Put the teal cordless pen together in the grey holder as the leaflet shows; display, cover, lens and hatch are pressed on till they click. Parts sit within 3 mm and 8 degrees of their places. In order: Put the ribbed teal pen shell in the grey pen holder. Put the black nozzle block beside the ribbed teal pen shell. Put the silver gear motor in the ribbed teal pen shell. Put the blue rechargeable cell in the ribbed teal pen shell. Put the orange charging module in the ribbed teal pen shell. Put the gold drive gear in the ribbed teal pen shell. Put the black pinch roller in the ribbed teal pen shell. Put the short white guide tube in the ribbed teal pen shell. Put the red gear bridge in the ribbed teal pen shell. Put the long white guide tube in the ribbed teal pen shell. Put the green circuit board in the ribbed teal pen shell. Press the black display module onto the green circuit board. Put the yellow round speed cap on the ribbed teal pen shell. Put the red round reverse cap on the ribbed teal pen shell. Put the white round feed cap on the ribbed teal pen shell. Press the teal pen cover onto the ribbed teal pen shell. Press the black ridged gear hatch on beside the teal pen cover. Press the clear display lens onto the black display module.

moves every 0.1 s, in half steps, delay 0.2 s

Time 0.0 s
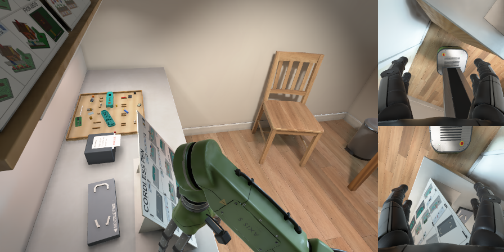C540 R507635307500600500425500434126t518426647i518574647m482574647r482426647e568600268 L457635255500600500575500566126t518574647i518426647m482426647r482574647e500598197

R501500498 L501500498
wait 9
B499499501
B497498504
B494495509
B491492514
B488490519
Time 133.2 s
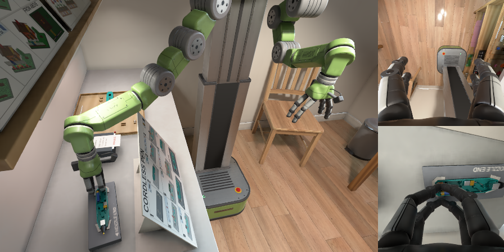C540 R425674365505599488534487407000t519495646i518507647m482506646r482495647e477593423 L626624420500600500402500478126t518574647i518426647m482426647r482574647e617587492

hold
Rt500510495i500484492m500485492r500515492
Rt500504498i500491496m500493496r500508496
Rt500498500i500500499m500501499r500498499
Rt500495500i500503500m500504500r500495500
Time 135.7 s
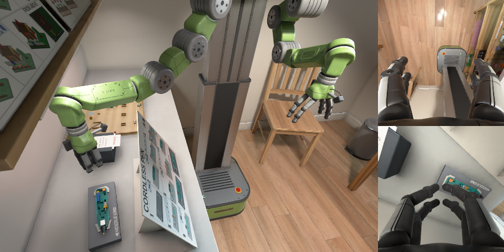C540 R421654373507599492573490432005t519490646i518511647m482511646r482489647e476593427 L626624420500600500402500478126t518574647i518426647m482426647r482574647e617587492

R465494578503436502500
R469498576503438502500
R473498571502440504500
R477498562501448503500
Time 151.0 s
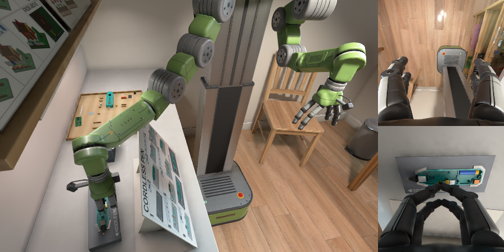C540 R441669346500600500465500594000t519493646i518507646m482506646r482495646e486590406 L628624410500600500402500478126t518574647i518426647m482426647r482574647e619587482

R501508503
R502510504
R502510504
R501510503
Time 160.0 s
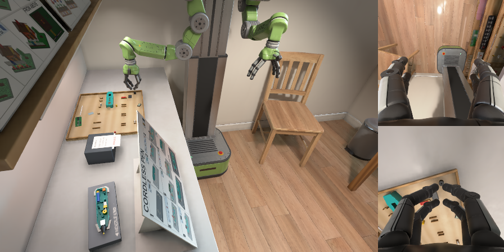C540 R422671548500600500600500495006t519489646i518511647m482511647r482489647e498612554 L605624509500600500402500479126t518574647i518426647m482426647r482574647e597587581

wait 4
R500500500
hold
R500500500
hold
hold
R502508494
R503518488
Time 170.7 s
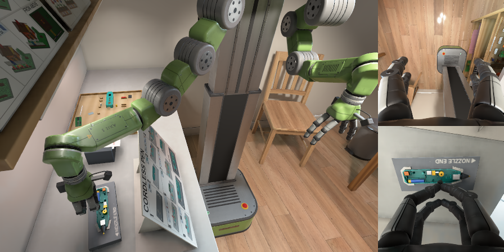C540 R428664341501600501534501406000t519493646i518506646m482506646r482495646e483593394 L631624389500600500402500480126t518574647i518426647m482426647r482574647e623587462

R503510502
hold
hold
hold
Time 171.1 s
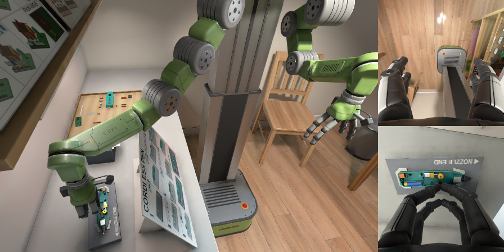C540 R429669341500600501534500406000t519493646i518506646m482506646r482495646e483593394 L631624390500600500402500480126t518574647i518426647m482426647r482574647e623587462

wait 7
R500500500
R497502498
hold
hold
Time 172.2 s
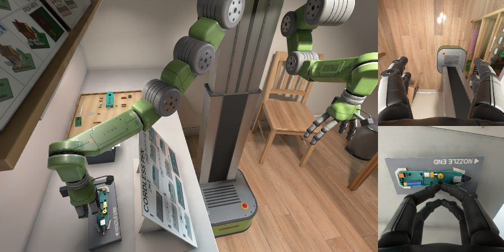C540 R428669341500600501534500406000t519493646i518506646m482506646r482495646e483593394 L631624390500600500402500480126t518574647i518426647m482426647r482574647e623587462

hold
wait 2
R502498501
R500500500502500501500
R500502500
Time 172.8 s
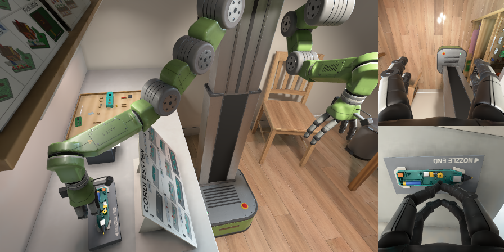C540 R428669340500600501534500406000t519493646i518506646m482506646r482495646e482592393 L631624390500600500402500480126t518574647i518426647m482426647r482574647e623587462

R501506503
R502510504
R501508503
R502508501
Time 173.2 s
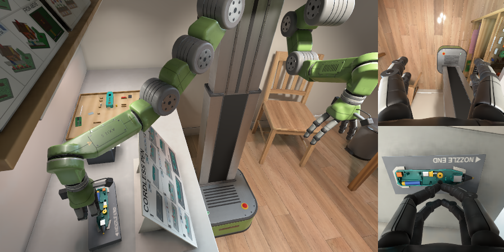C540 R428671340500600502534501406000t519493646i518506646m482506646r482495646e482591392 L631624389500600500402500480126t518574647i518426647m482426647r482574647e623587462

R501508503
R501510503
R501508503
R502504501
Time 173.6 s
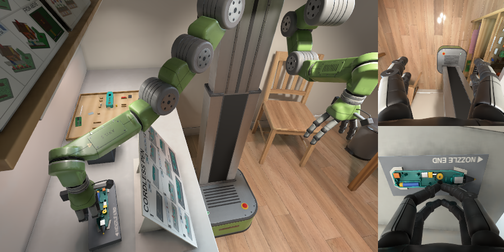C540 R428673340500600502534501406000t519493646i518506646m482506646r482495646e481590392 L631624390500600500402500480126t518574647i518426647m482426647r482574647e623587462

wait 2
Ri500487494m500488494r500512494
Rt500506497i500491496m500492496r500508496
Rt500501499i500498498m500499499r500501499
Rt500497500i500503500m500504500r500496500
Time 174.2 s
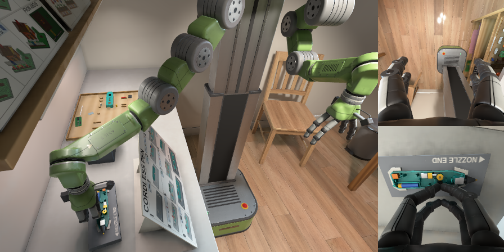C540 R428674340500600501534501406000t519493646i518506646m482506646r482495646e481590391 L631624390500600500402500480126t518574647i518426647m482426647r482574647e623587462

Rm500504501r500496501
Rt500497501i500503501
hold
R502492504
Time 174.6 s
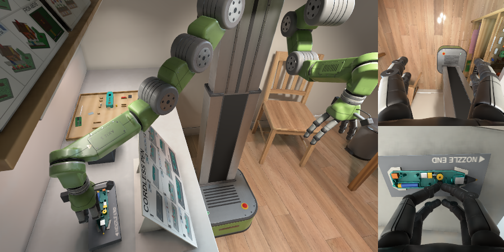C540 R428674340500600501534501406000t519492646i518508646m482508646r482492646e481590391 L631624390500600500402500480126t518574647i518426647m482426647r482574647e623587462

R501488503
R501482503
R503478502
R503484502
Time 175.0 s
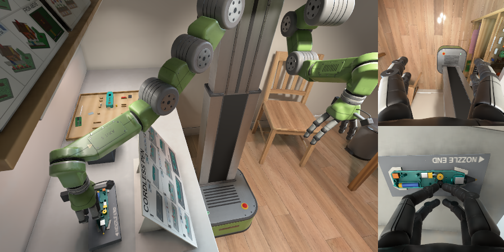C540 R428673340500600501534501406004t519490647i518510647m482510647r482490647e481590392 L631624390500600500402500480126t518574647i518426647m482426647r482574647e623587462

hold
hold
hold
R501490503t500495500i500505500m500505500r500495500
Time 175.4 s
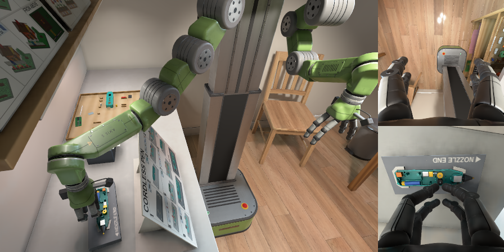C540 R428670340500600501534501406004t519490647i518510647m482510647r482490647e482591392 L631624390500600500402500480126t518574647i518426647m482426647r482574647e623587462

R502482504i500506500m500506500r500494500
hold
R502494504
hold
hold
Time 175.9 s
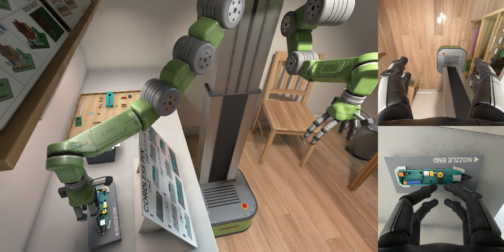C540 R428669340500600501534501406013t519485647i518515647m482515647r482485647e482592393 L631624390500600500402500480126t518574647i518426647m482426647r482574647e623587462

B499500500
B492500500
B480500500
B466500501
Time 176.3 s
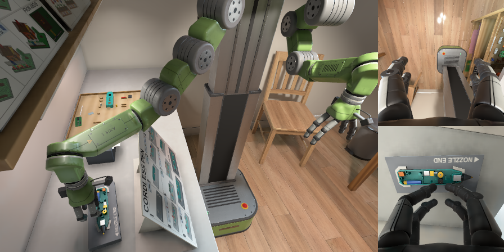C540 R428668340500600501534501406015t519485647i518516647m482516647r482484647e482592393 L631624390500600500402500480126t518574647i518426647m482426647r482574647e623587462

R499492512498500499500 B454500501
B445500501
B440500501
B440500502
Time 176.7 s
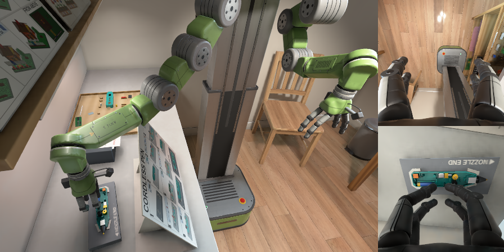C540 R425669351500600502535502406015t519485647i518516647m482516647r482484647e480592405 L628624401500600500402500479126t518574647i518426647m482426647r482574647e620587475

B444500502
B452500501
B464500500
B477500500
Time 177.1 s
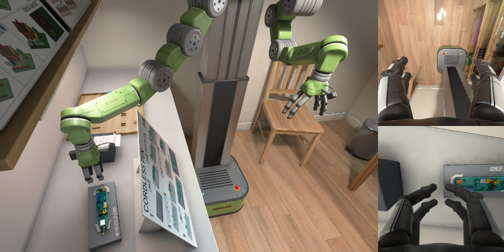C540 R421668377501600501535501406015t519485647i518516647m482516647r482484647e474591429 L623623428500600500402500479126t518574647i518426647m482426647r482574647e615587499

hold
hold
hold
hold
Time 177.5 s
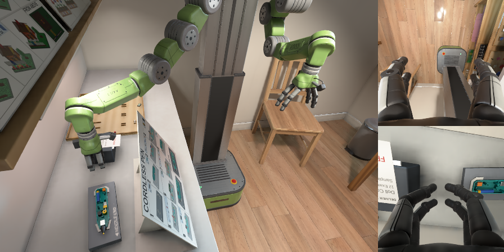C540 R418668388501600501535501406015t519485647i518516647m482516647r482484647e472591439 L621623439500600499402500479126t518574647i518426647m482426647r482574647e612587510

hold
hold
hold
hold
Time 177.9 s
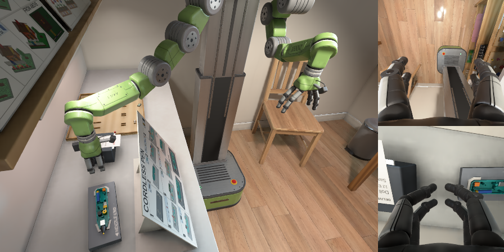C540 R419669386500600502535502406015t519485647i518516647m482516647r482484647e472591439 L621624437500600500402500479126t518574647i518426647m482426647r482574647e612587510

hold
hold
R502494501
R503472507
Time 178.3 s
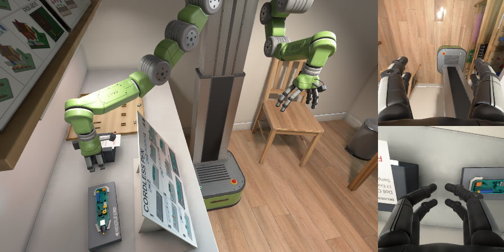C540 R418668387500600501535501406015t519485647i518516647m482516647r482484647e472591439 L621624438500600500402500479126t518574647i518426647m482426647r482574647e612587510

R506452516
R510452546498502499500
R515464578500504500500
R518480599500504500500
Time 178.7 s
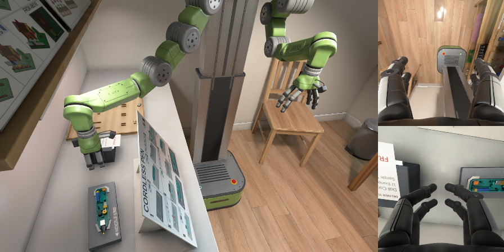C540 R419663387500600501535501406015t519485647i518516647m482516647r482484647e474593441 L621624437500600500402500479126t518574647i518426647m482426647r482574647e612587510

R519490607501504498500
R520496613501506498500
R518498613501506498500
R518500613503506499500
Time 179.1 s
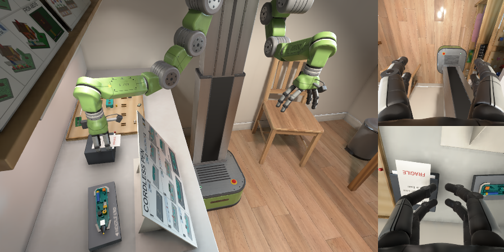C540 R422658403500600500533500406015t519485647i518516647m482516647r482484647e481603455 L621624438500600500402500479126t518574647i518426647m482426647r482574647e612587510

R519500614503504499500
R519500614501504498500
R519500614501506498500
R519502614503506499500
